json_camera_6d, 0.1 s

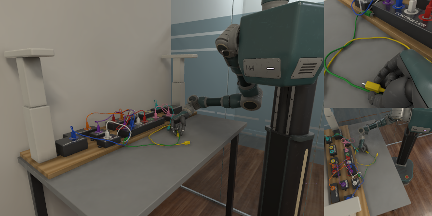R 89 139 1079, 1 90 -44, -100 2 4, 6, tips 15 32 124, 15 62 125, 7 43 74, -10 40 65, -21 39 59. Base. Camera 402, -1 -97 -23
{"arm": {"position": [0.089, 0.139, 1.079], "rotation": [-0.044, -0.437, -0.898, -0.999, 0.025, 0.036], "gripper": 0.006, "thumb": [0.015, 0.032, 0.124], "index": [0.015, 0.062, 0.125], "middle": [0.007, 0.043, 0.074], "ring": [-0.010, 0.040, 0.065], "little": [-0.021, 0.039, 0.059]}, "base": [0.000, 0.000, 0.000]}

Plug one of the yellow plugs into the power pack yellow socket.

{"arm": {"position": [0.091, 0.144, 1.080], "rotation": [-0.044, -0.438, -0.898, -0.999, 0.026, 0.036], "gripper": 0.000, "thumb": [0.016, 0.038, 0.122], "index": [0.016, 0.055, 0.123], "middle": [0.007, 0.043, 0.073], "ring": [-0.010, 0.040, 0.064], "little": [-0.021, 0.039, 0.058]}, "base": [0.000, 0.000, 0.000]}
